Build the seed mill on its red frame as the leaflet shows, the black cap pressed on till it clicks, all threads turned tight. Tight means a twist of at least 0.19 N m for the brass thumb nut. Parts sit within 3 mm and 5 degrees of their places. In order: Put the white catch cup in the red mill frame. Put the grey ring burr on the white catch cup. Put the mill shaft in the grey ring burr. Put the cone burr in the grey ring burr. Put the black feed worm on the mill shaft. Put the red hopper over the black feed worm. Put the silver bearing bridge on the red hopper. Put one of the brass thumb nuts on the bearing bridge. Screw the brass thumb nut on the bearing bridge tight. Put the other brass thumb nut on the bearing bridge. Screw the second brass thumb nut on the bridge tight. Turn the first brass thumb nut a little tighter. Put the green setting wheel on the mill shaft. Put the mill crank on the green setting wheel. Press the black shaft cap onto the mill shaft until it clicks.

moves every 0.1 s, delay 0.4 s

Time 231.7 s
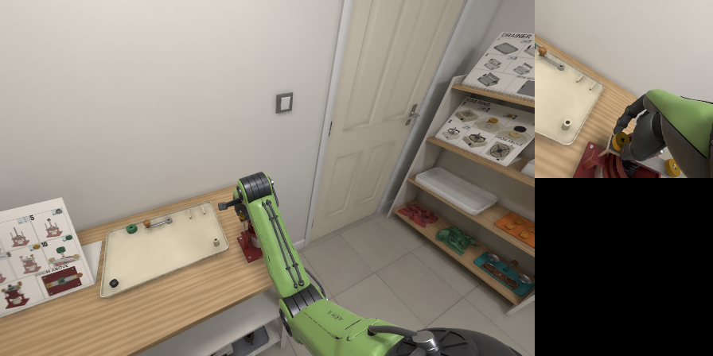C537 R482633375500600502467498594003t504534625i526559625m507545570r490542562e521627300

Rt509510497
Rt505500500i498501500
Rt503497500i499504500
Rt501496500i499505500
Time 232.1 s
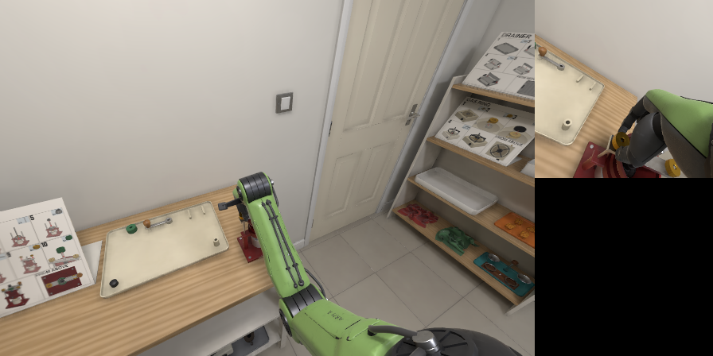C537 R482634375500600502467498594009t511530625i518563625m507545570r490542562e521627300

Rt496497500i503503500
Rt489501500i510499500
Rt484505500i514495500
Rt486508499i513493499
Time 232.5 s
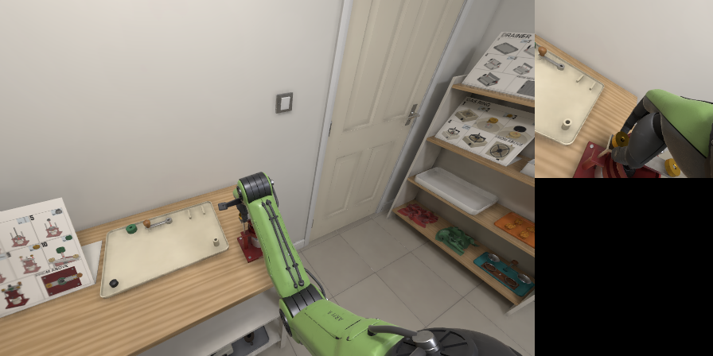C537 R482634375500600502467498594013t516528625i515566625m507545570r490542562e521627300

Rt494508499i506492499
Rt503510499i499491498
Rt508510499i494489498
Rt509507500i494492498
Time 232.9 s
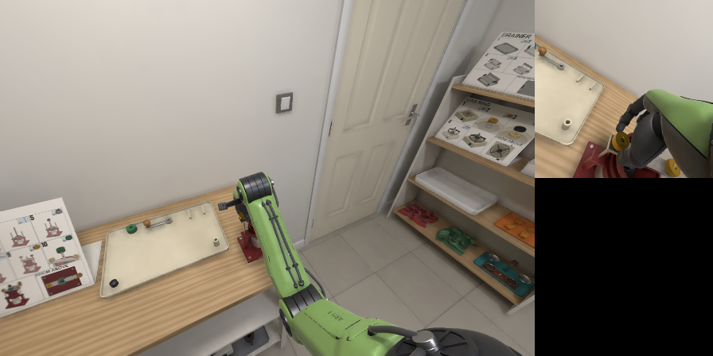C537 R482634375500600502467498594012t503528625i527565625m507545570r490542562e521627300

Rt509506500i495493498
Ri495494497
Rt510506499i495494498
Rt511506498i494494497
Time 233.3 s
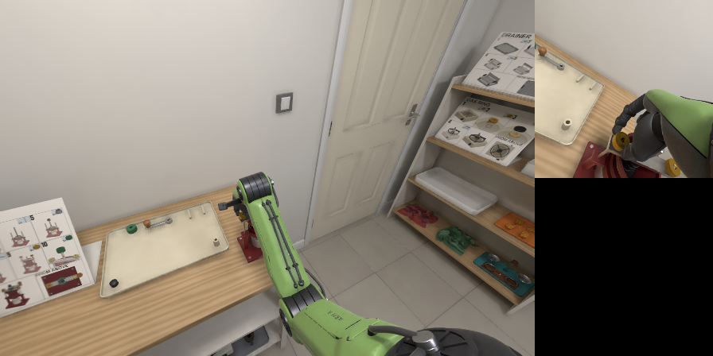C537 R482634375500600502467498594001t502536624i529558625m507545570r490542562e521627300

Rt512506497i494493497
Rt512507497i494493497
Rt511509497i494492497
Rt510511497
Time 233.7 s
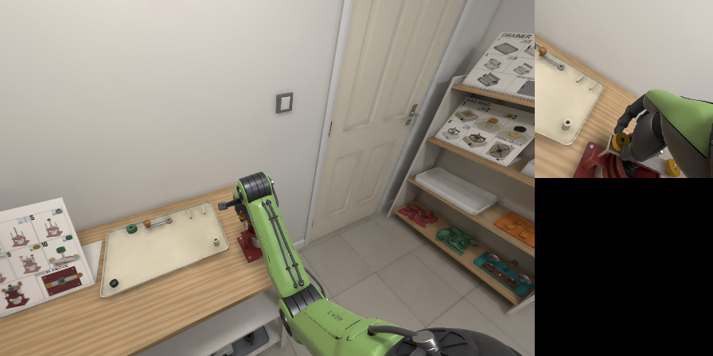C537 R482633376500600502467498594004t504534625i525560625m507545570r490542562e521627300

Rt506501500i497500500
Rt504498500i499502500
Rt503496500i500504500
Rt499497500i501503500
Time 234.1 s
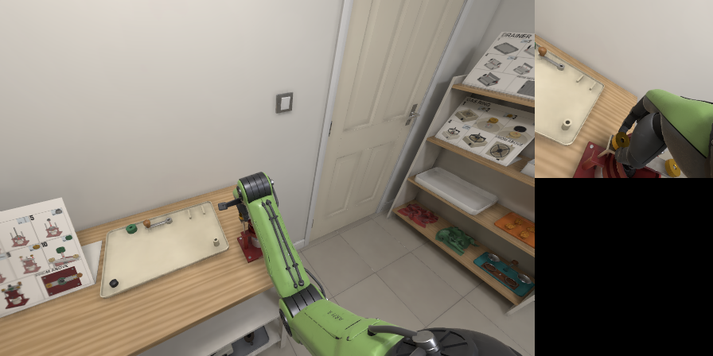C537 R482634375500600502467498594010t512529624i517564625m507545570r490542562e521627300

Rt492500500i507501500
Rt486504500i513496500
R500500500t485508500i514493500
Rt491508499i509492499
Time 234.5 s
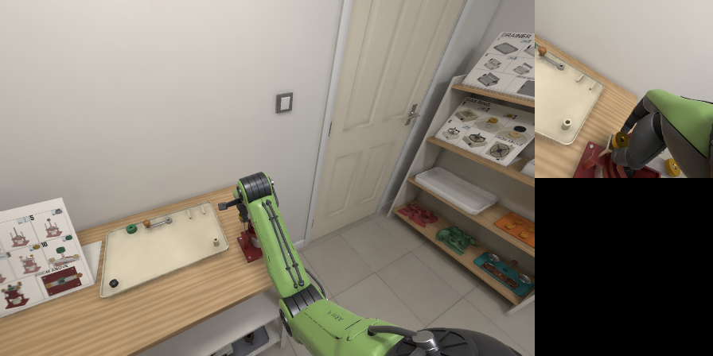C537 R482634375500600502467498594015t516526625i515567625m507545570r490542562e521627300

Rt499509499i501492498
Rt506510499i495490498
Rt509510499i494490498
Rt509506500i495493498
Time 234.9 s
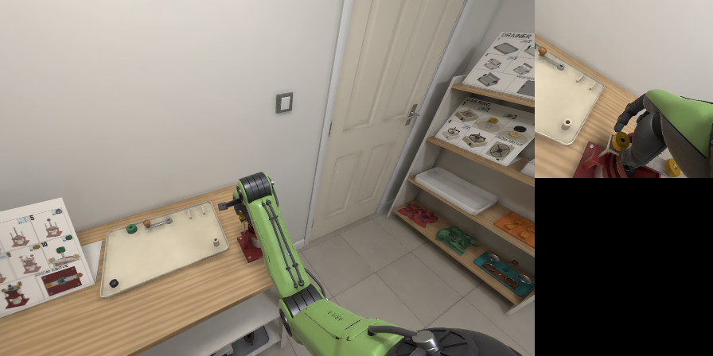C537 R482634375500600502467498594009t501530625i529563626m507545570r490542562e521627300

Rt509506499
Rt510506499i494494497
Rt511506498i494494497
Rt511506498i493493497
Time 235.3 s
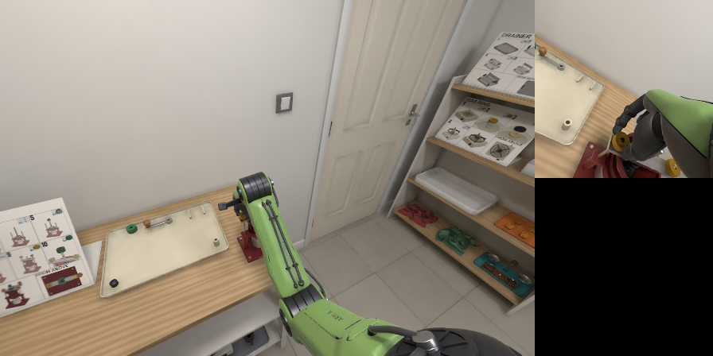C537 R482634376500600502467498594002t501535624i528558625m507545570r490542562e521627300

Rt511508498i494492497
Rt511509497i494492497
Rt510510497i496491497
hold
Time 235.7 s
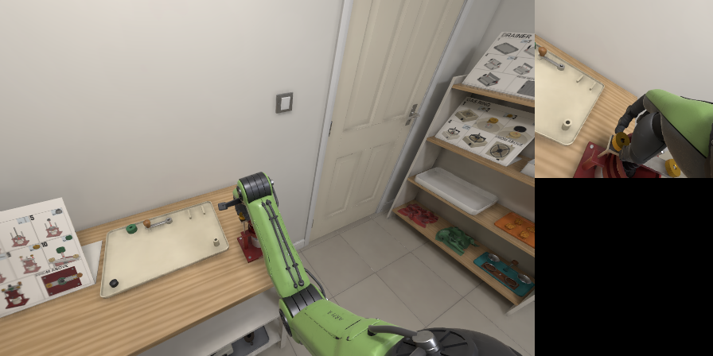C537 R482634375500600502467498594006t506532624i524562625m507545570r490542562e521627300

Rt503499500i498501500
Rt502496500i499504500
Rt501496500i500504500
Rt495498500i505502500
